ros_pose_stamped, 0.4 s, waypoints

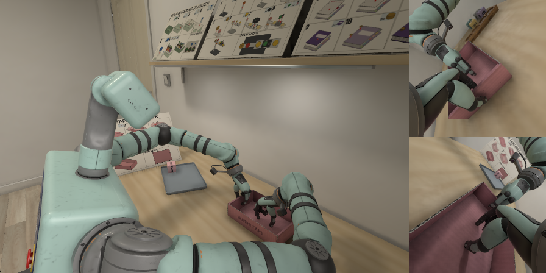R 598 -76 774, 1 0 -100, -11 99 0, 25, tips 11 13 104, 13 65 105, 5 36 62. L 591 34 786, 1 2 -100, -10 99 2, 0, tips 14 -29 103, 15 -43 102, 6 -38 48. Base. Camera 74 -505 1314, 51 79 -32, 84 -55 -2
right_pose: {position: {x: 0.5979, y: -0.0763, z: 0.7737}, orientation: {x: -0.057, y: 0.998, z: 0.000, w: 0.003}}
right_gripper: {position: 0.0251}
right_thumb: {thumb_x: 0.0113, thumb_y: 0.0128, thumb_z: 0.1043}
right_index: {index_x: 0.0127, index_y: 0.0647, index_z: 0.1048}
right_middle: {middle_x: 0.0050, middle_y: 0.0364, middle_z: 0.0622}
left_pose: {position: {x: 0.5913, y: 0.0341, z: 0.7855}, orientation: {x: -0.049, y: 0.999, z: 0.009, w: 0.008}}
left_gripper: {position: 0.0000}
left_thumb: {thumb_x: 0.0136, thumb_y: -0.0292, thumb_z: 0.1033}
left_index: {index_x: 0.0146, index_y: -0.0434, index_z: 0.1021}
left_middle: {middle_x: 0.0058, middle_y: -0.0377, middle_z: 0.0485}
base: {forward: 0.0000, left: 0.0000, turn_left: 0.000}

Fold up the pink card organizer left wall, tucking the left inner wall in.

right_pose: {position: {x: 0.5997, y: -0.0799, z: 0.7612}, orientation: {x: -0.052, y: 0.999, z: -0.002, w: -0.001}}
right_gripper: {position: 0.0309}
right_thumb: {thumb_x: 0.0171, thumb_y: 0.0046, thumb_z: 0.1055}
right_index: {index_x: 0.0134, index_y: 0.0629, index_z: 0.1056}
right_middle: {middle_x: 0.0049, middle_y: 0.0365, middle_z: 0.0619}
left_pose: {position: {x: 0.5921, y: 0.0362, z: 0.7692}, orientation: {x: -0.047, y: 0.999, z: 0.010, w: -0.001}}
left_gripper: {position: 0.0004}
left_thumb: {thumb_x: 0.0135, thumb_y: -0.0336, thumb_z: 0.1023}
left_index: {index_x: 0.0150, index_y: -0.0415, index_z: 0.1020}
left_middle: {middle_x: 0.0058, middle_y: -0.0377, middle_z: 0.0502}
